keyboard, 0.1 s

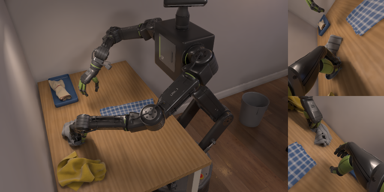R -321 768 1066, -1 100 1, -81 0 -59, 45, tips 15 17 124, 21 77 126, 4 77 125, -13 77 122, -28 80 109. L -340 876 818, -16 99 -4, 42 3 -91, 0, tips 14 -36 125, 21 -50 125, 4 -48 126, -13 -47 122, -27 -49 110. Base. Camera 1672, -2 60 80, 100 4 0

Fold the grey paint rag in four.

R> x2 thumb 0 1 0 little 0 -1 0 L> thumb 1 -6 -3 index -1 3 -1 middle -1 2 -1
